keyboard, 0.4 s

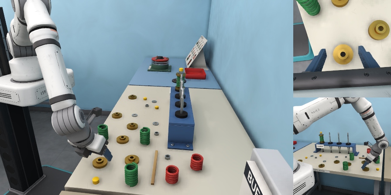R -162 467 613, 20 86 48, 92 0 -39, 72. Base. Camera 507, 0 38 92, 100 -1 0

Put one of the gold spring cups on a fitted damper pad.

> f14 s1 x11
